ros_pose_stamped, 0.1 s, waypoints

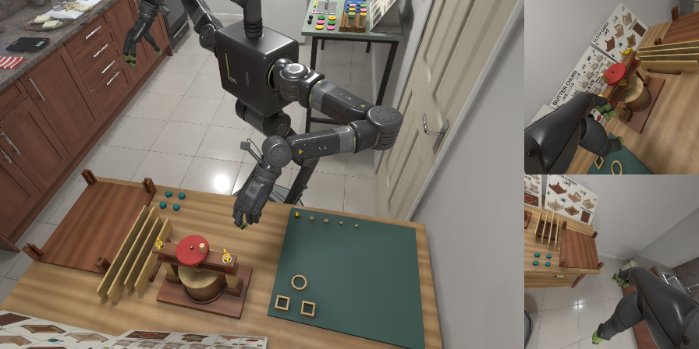R 271 -317 437, 0 0 -100, 100 0 0, 96, tips 15 -12 123, 21 106 124, 4 106 125, -13 107 122, -28 104 102. L 389 418 266, 0 1 -100, -100 -8 0, 39, tips 15 -19 124, 23 -73 126, 6 -73 125, -10 -40 66, -22 -39 60. Base. Camera 696 861 1042, -42 -52 -74, -74 67 -4
right_pose: {position: {x: 0.2711, y: -0.3172, z: 0.4372}, orientation: {x: -0.707, y: -0.707, z: 0.000, w: 0.001}}
right_gripper: {position: 0.0960}
right_thumb: {thumb_x: 0.0149, thumb_y: -0.0120, thumb_z: 0.1231}
right_index: {index_x: 0.0211, index_y: 0.1056, index_z: 0.1242}
right_middle: {middle_x: 0.0040, middle_y: 0.1063, middle_z: 0.1253}
right_ring: {ring_x: -0.0125, ring_y: 0.1067, ring_z: 0.1216}
right_little: {little_x: -0.0282, little_y: 0.1044, little_z: 0.1022}
left_pose: {position: {x: 0.3893, y: 0.4182, z: 0.2656}, orientation: {x: -0.735, y: 0.679, z: 0.003, w: 0.004}}
left_gripper: {position: 0.0386}
left_thumb: {thumb_x: 0.0147, thumb_y: -0.0194, thumb_z: 0.1245}
left_index: {index_x: 0.0234, index_y: -0.0727, index_z: 0.1256}
left_middle: {middle_x: 0.0062, middle_y: -0.0735, middle_z: 0.1254}
left_ring: {ring_x: -0.0103, ring_y: -0.0404, ring_z: 0.0664}
left_little: {little_x: -0.0217, little_y: -0.0387, little_z: 0.0601}
base: {forward: 0.0000, left: 0.0000, turn_left: 0.000}

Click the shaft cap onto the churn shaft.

right_pose: {position: {x: 0.2717, y: -0.3174, z: 0.4369}, orientation: {x: -0.707, y: -0.707, z: 0.000, w: 0.001}}
left_pose: {position: {x: 0.3379, y: 0.4259, z: 0.2308}, orientation: {x: -0.732, y: 0.681, z: 0.003, w: 0.002}}
left_gripper: {position: 0.0277}
left_thumb: {thumb_x: 0.0157, thumb_y: -0.0294, thumb_z: 0.1225}
left_index: {index_x: 0.0234, index_y: -0.0667, index_z: 0.1246}
left_middle: {middle_x: 0.0062, middle_y: -0.0675, middle_z: 0.1235}
left_ring: {ring_x: -0.0103, ring_y: -0.0404, ring_z: 0.0644}
left_little: {little_x: -0.0207, little_y: -0.0397, little_z: 0.0581}
base: {forward: -0.0001, left: 0.0001, turn_left: 0.000}
